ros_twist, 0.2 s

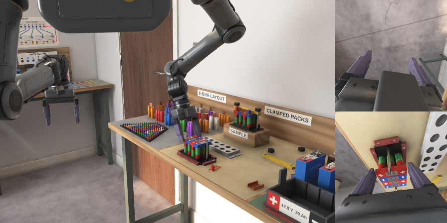R 271 -301 76, -36 -16 -92, 41 -91 0, 78. L 261 187 184, 0 0 -100, 0 -100 0, 94. Base. Camera -907 2 523, 95 -17 -27, -18 -98 -2

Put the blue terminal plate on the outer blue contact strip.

right_twist: {linear: {x: -0.010, y: -0.011, z: 0.071}, angular: {x: 0.00, y: -0.02, z: 0.00}}
right_gripper: {position: 0.078}
left_twist: {linear: {x: 0.000, y: 0.000, z: 0.000}, angular: {x: 0.00, y: 0.00, z: 0.00}}
left_gripper: {position: 0.094}
cmd_vel: {linear: {x: 0.000, y: 0.000}, angular: {z: 0.00}}
